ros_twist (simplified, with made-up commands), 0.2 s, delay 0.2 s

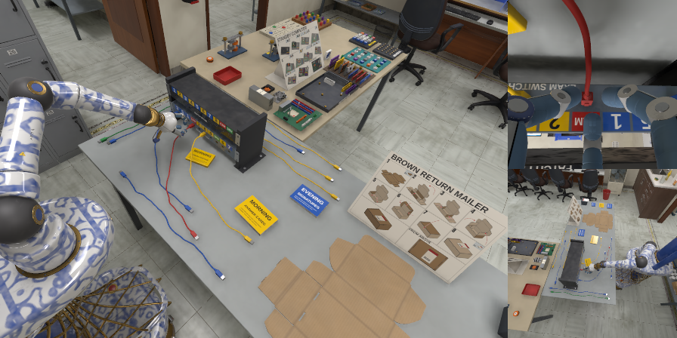R 688 252 94, 71 7 -70, 27 89 36, 22, tips 0 -20 147, 16 9 147, -15 9 146. Base. Camera 187 -579 944, 51 39 -77, 69 -72 8

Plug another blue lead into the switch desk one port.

twist: {linear: {x: -0.203, y: -0.001, z: 0.055}, angular: {x: 0.00, y: 0.03, z: 0.94}}
gripper: {position: 0.023}
thumb: {thumb_x: 0.000, thumb_y: 0.000, thumb_z: 0.000}
index: {index_x: 0.000, index_y: 0.000, index_z: 0.000}
middle: {middle_x: 0.000, middle_y: 0.000, middle_z: 0.000}
cmd_vel: {linear: {x: 0.000, y: 0.000}, angular: {z: 0.00}}
